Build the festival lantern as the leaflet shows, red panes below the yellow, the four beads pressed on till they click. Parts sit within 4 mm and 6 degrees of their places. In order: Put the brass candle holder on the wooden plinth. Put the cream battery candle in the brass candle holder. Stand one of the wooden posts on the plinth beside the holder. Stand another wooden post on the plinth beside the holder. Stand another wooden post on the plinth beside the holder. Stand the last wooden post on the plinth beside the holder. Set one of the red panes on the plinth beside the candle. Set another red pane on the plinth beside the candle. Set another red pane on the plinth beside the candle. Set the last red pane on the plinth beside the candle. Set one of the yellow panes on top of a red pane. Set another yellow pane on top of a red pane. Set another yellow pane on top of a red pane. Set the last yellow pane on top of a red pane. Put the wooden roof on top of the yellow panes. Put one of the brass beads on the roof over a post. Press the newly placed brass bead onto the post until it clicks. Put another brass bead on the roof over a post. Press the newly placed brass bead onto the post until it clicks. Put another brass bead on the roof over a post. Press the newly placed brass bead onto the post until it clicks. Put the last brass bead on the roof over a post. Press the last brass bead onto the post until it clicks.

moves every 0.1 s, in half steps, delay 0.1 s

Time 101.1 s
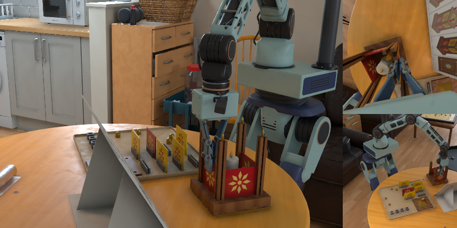C517 R529608505500600501405500469002e562489569

hold
R500500500500500500512
hold
hold
hold
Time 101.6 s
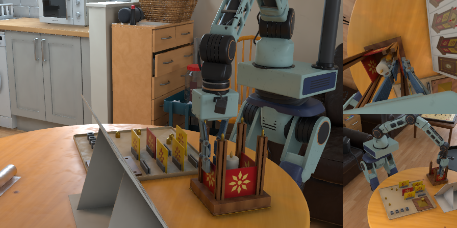C517 R529608505500600501405500469018e562489569

hold
hold
hold
R500476500
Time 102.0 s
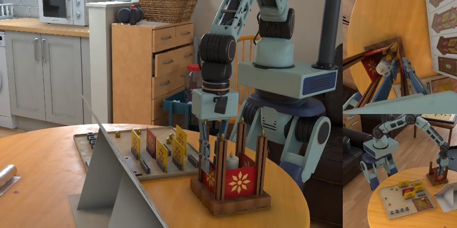C517 R529608505500600501405500469018e562489569

R500446500
R500416500
R500404500
R500400500
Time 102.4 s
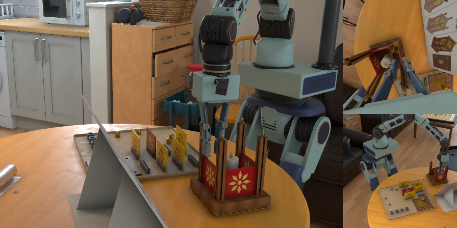C517 R529591504500600500405500469018e564481574

R501410503
R497430505
R494450512
R481464537
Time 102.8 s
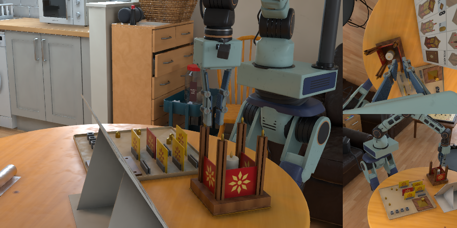C517 R528576506500600500405500469018e566475579

R468474562501500498504
R456488583
R451504592e493466544
R452516594
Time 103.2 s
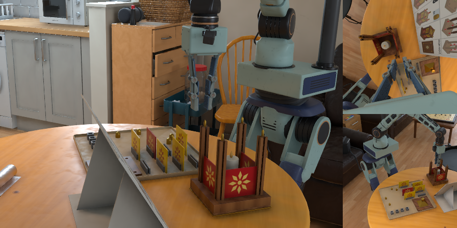C517 R519573522501600500405501469022e564467588

R451520596502500501500
R450524594
R449528595
R452534594
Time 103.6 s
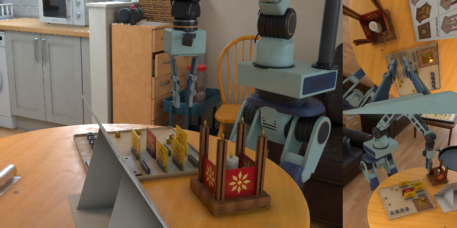C517 R509578543500600500405500469022e560463597

R454536591
R452542590
R453546588
R455552587
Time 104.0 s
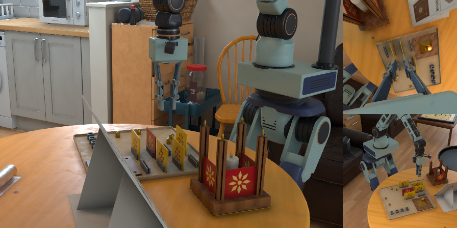C517 R499587562501600500405501469022e554463603

R458556582
R463562569
R471566553
R484556532
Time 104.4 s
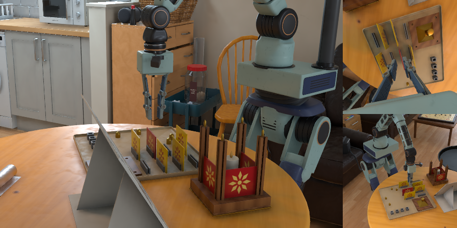C517 R491600577501600500405501469022e544467606

R495538513
R499518502
R500506500
hold
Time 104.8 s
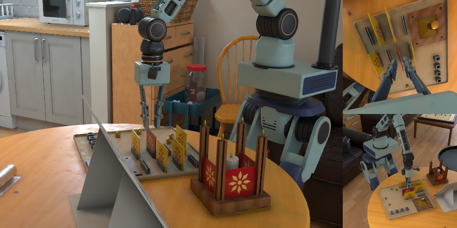C517 R490606579501600501405501469022e541470605

hold
R501518498
R501536498
R498542499
R498536499
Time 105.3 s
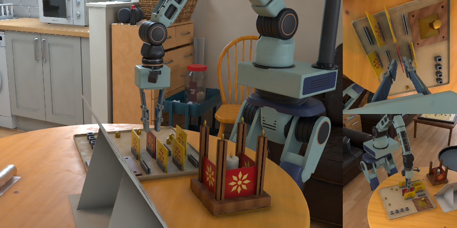C517 R490611579501600501405501469022e538473604

R500522500
Re501504494
hold
R502498501500500500478
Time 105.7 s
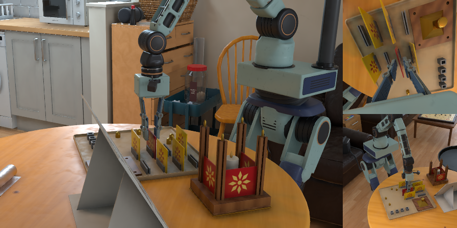C517 R490614579501600501405501469022e538475602

hold
hold
hold
hold
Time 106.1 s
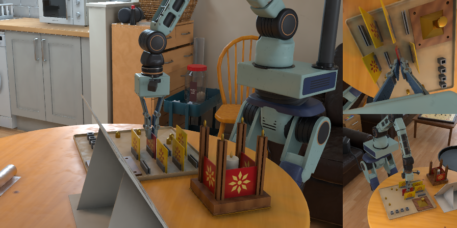C517 R490614579501600501405501469002e538475602

hold
hold
hold
R500476500
R500448500
